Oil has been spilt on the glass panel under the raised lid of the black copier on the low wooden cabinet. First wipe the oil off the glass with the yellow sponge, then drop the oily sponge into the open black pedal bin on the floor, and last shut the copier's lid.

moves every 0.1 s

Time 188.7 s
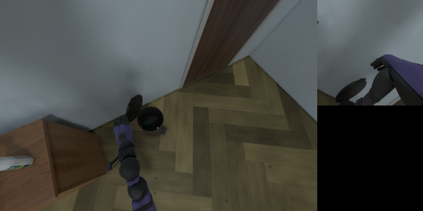C570 R449661278484590539465457583093t515490622i522604619m504605623r488605619l472601599e502645161

R500486500e500484501
R500482500e500481501
R500479500e500480501
R500475500e500480502
R500475500e500480502
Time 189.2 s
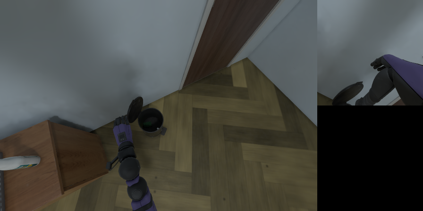C570 R449659278484590540465457583093t515490622i522604619m504605623r488605619l472601599e502645161

R500479500e500480501
R500480500e500480501
R500480500e500480501
R500481500e500480500
R500482500e500480500
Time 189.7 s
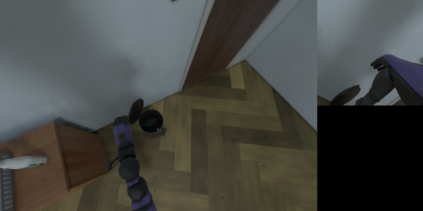C570 R449659278484590540465457583093t515490622i522604619m504605623r488605619l472601599e502646161

R500480500e500480501
R500480500e500480501
R500481500e500480500
R500482500e500480500
R500480500e500480500
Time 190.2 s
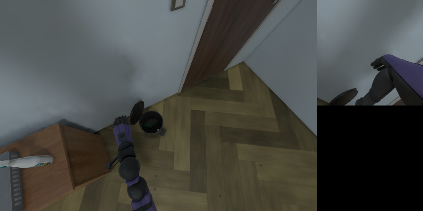C570 R449659278484590539465457583093t515490622i522604619m504605623r488605619l472601599e502646161

R500479500e500480500
R500480500e500480500
R500481500e500480500
R500481500e500480500
R500481500e500480500
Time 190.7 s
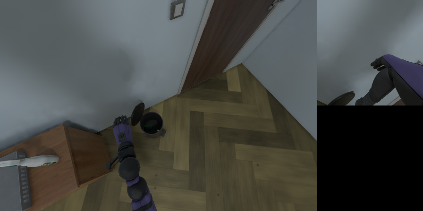C570 R449659278484590540465457583093t515490622i522604619m504605623r488605619l472601599e502646161

R500479500e500480501
R500479500e500480500
R500480500e500480500
R500482500e500480500
R500481500e500480500
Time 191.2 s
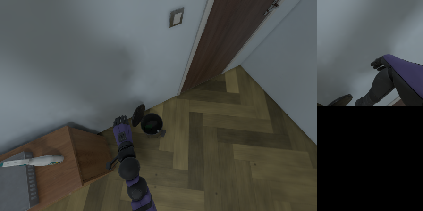C570 R449659278484590539465457583093t515490622i522604619m504605623r488605619l472601599e502646161

R500480500e500480500
R500480500e500480500
R500480500e500480500
R500480500e500480500
R500480500e500480500
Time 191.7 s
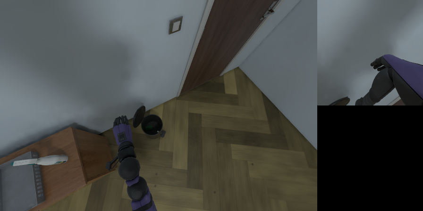C570 R449659278484590539465457583093t515490622i522604619m504605623r488605619l472601599e502646161

R500480500e500480500
R500480500e500480500
R500481500e500480500
R500481500e500480500
R500480500e500480500
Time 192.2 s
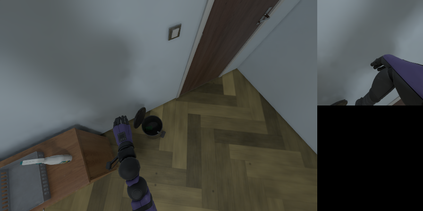C570 R449659278484590539465457583093t515490622i522604619m504605623r488605619l472601599e502646161

R500480500e500480500
R500482500e501480500
R500486500e501480499
R500490500e501484499
R500493500e500491500
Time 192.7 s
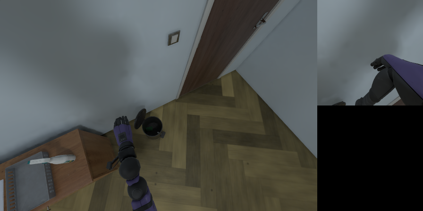C570 R449661278484590539465457583093t515490622i522604619m504605623r488605619l472601599e502645161

R500496500e500497500
hold
hold
hold
B499501500
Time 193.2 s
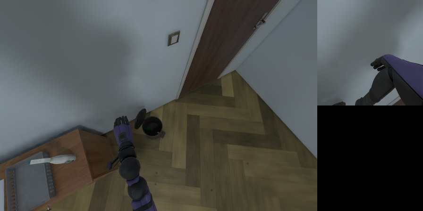C570 R449661278484590539465457583093t515490622i522604619m504605623r488605619l472601599e502644161

B497504501
B495509502
B492513504
B488516505
B486520505
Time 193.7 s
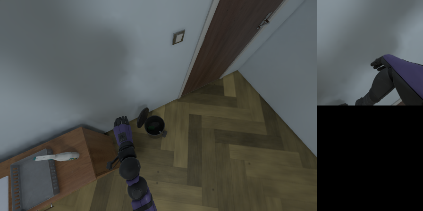C570 R449661278484590539465457583093t515490622i522604619m504605623r488605619l472601599e503644161

B484524506
B482527507
B480531508
B478535509
B475538510
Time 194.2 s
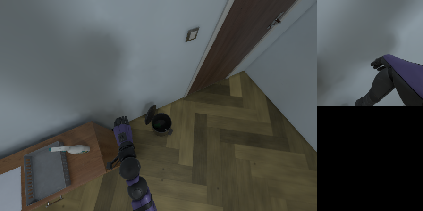C569 R449661278484590540465457583093t515490622i522604619m504605623r488605619l472601599e504644162

B473541511
B473545511
B472548512
B469551513
B468554513
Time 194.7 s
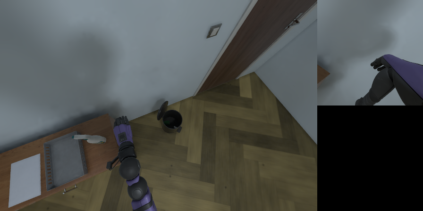C570 R449661278484590539465457583093t515490622i522604619m504605623r488605619l472601599e505644162

B468556514
B468558514
B468560515
B467563515
B467564516
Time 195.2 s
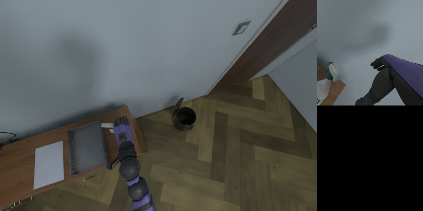C570 R449661278484590540465457583093t515490622i522604619m504605623r488605619l472601599e506644162

B467565516
B468567516
B469568516
B469568516
B470568516
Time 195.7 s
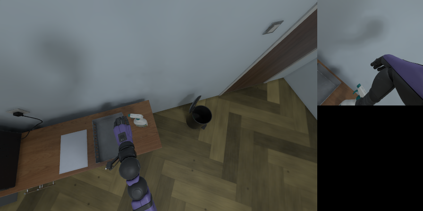C570 R449661278484590539465457583093t515490622i522604619m504605623r488605619l472601599e506644162

B472568516
B473567516
B473567515
B475566515
B477564515
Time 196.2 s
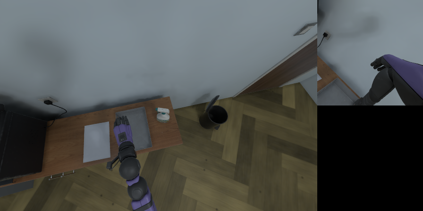C570 R449661278484590540465457583093t515490622i522604619m504605623r488605619l472601599e505644161

B478562514
B479561514
B480559513
B482556513
B484553512
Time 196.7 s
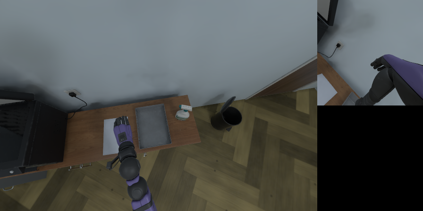C570 R449661278484590540465457583093t515490622i522604619m504605623r488605619l472601599e505644161

B485550511
B487547511
B488543510
B489539509
B491536508
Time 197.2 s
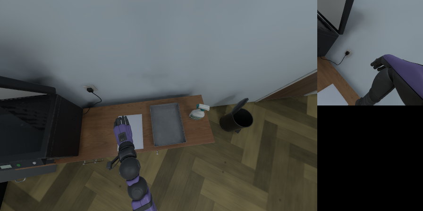C570 R449661278484590540465457583093t515490622i522604619m504605623r488605619l472601599e504644161

B492532507
B493528506
B495523505
B496518504
B496514503
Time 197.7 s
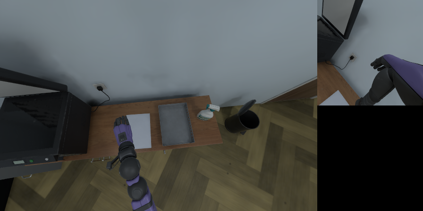C570 R449661278484590540465457583093t515490622i522604619m504605623r488605619l472601599e503644161

B497510503
B499505502
hold
hold
hold
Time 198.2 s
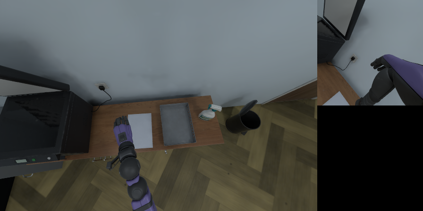C570 R449661278484590540465457583093t515490622i522604619m504605623r488605619l472601599e502644161

hold
R495495503500500501500
R488489508500499503500
R478480514500498506500
R470474518499497508500
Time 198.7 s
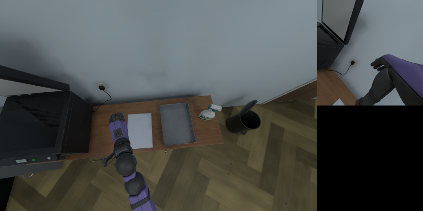C570 R442655283477589539466455583093t515490622i522604619m504605623r488605619l472601599e500646166

R465469522499497509500
R464468523499497510500
R463468523500496510500
R464468523500496510500
R464468523499497510500
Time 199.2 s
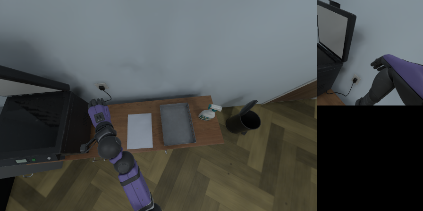C570 R422637295459584536470450581093t515490622i522604619m504605623r488605619l472601599e490648189

R463467523499497510500
R463467523500496510500
R464468523500496510500
R464468523500497510500
R463468523500497510500
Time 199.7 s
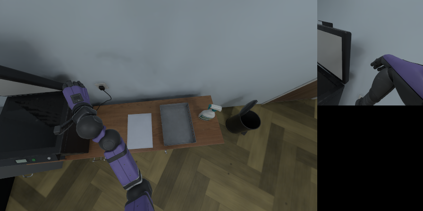C570 R401618308442575532474446580093t515490622i522604619m504605623r488605619l472601599e479644212

R463468523499497510500
R463468524499497510500
R464468524500497510500
R464468523500497509500
R463469521500497509500
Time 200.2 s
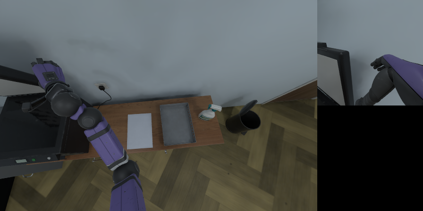C570 R380600321428564527479443579093t515490622i522604619m504605623r488605619l472601599e467633230

R461472520500497509500
R459481514500498507500
R456489507500499504500
R453497500
R453501496
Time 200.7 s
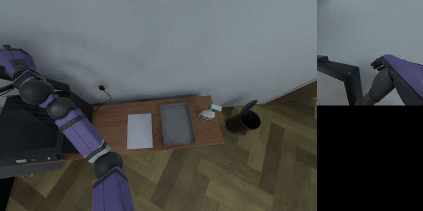C570 R356593325422558525482441579093t515490622i522604619m504605623r488605619l472601599e453622238

R457504492500500500500
R463505489
R474506483500499499500
R485508477500498498500
R494510470501497496500
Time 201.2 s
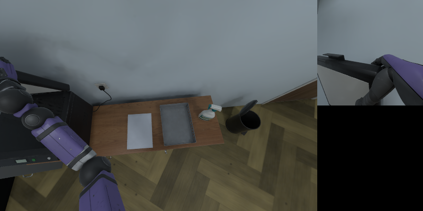C569 R341596317423559523479442578093t515490622i521605618m504605623r488605619l472601599e444619234

R498512463501496494500
R503515458501495492500i500498501
R507518455501494491500
R508521454501494490500i500497501
R508523454502493489500
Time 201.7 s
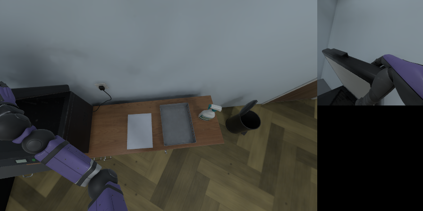C570 R344605293431570517462445574093t515490622i521604619m504605623r488605619l472601599e448629223

R507525456502493489500
R507528459502493489500
R507530461502492489500
R507533462502492490500
R507536464502493490500i500498501
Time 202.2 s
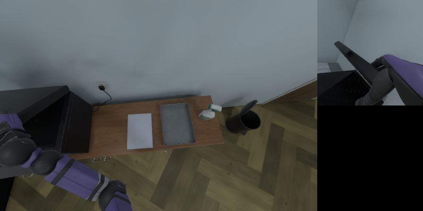C570 R348622271444582512442451565093t515490622i521604619m504605623r488605619l472601599e455637211

R507539467503493489500
R506541470503492489500
R506543472502492490500i500497501
R505544476502493490500
R505545479503493489500
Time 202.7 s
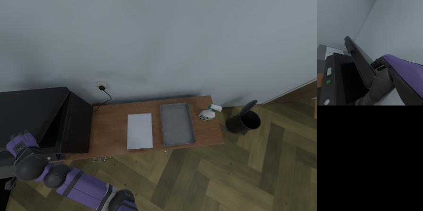C570 R352646255460591510425461554093t515490622i521603619m504605623r488605619l472601599e463642202

R504544483503493490500
R504541486502494491500i500499500
R503535490502496493500
R502530492502496494500i500501500
R501526495501497495500
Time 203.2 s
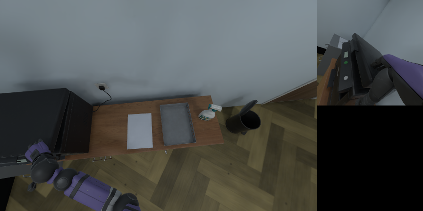C570 R354666249472595511415470545093t515490622i521602619m504606623r488605619l472601599e467644198

R501521497501498496500
R501517498501498497500
R500515499500499498500i500501500m500499500
R500511500
R500507499500500499500
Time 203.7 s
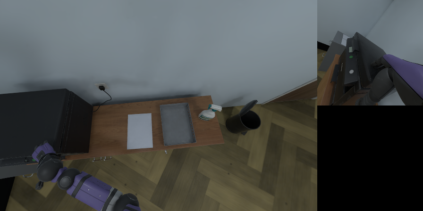C570 R354673248475596511414473542093t515490622i521604619m504606622r488605619l472601599e467644198

hold
Rm500497501
Rm500497502
hold
hold
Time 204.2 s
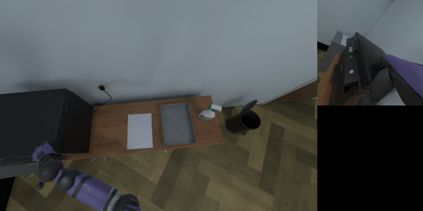C570 R354673248475596512414472542093t515490622i521604619m504606623r488605619l472601599e467644198

R503500499
R505494498
R507485496m499496501
R510476495500500500500m500498500
R516473493501500502500m500501499
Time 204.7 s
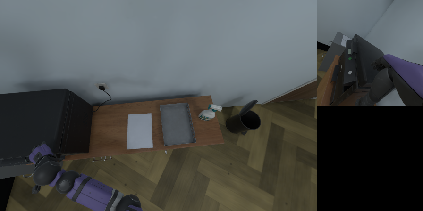C570 R358665246475596512414473542093t515490622i521604619m504603624r488605619l472601599e469645197

R522475490502500504500
R525478489502500505500
R524480489502500505500m500501500
R519485492502500505500
R513491494502500503500
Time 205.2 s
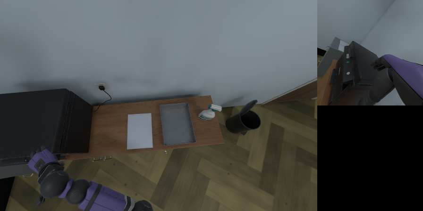C570 R369655241467593516417463541093t515490622i521604619m504605623r488605619l472601599e481647191

R506495497
R501498499
hold
hold
hold
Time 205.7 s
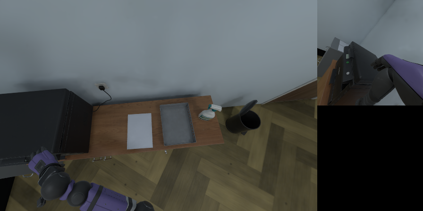C570 R370654241467593517417463541093t515490622i521604619m504605623r488605619l472601599e482648190

hold
hold
hold
hold
hold
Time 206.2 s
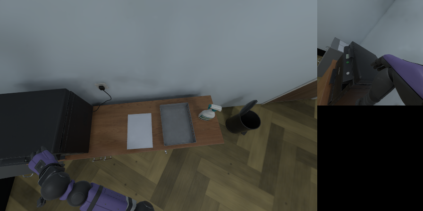C570 R370654241467593516417463541093t515490622i521604619m504605623r488605619l472601599e482648190

hold
hold
hold
hold
hold
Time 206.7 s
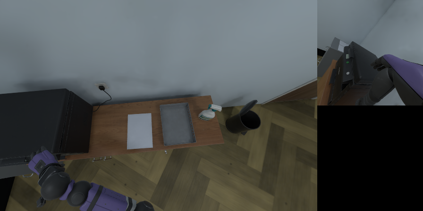C570 R370654241467593516417463541093t515490622i521604619m504605623r488605619l472601599e482648190

done
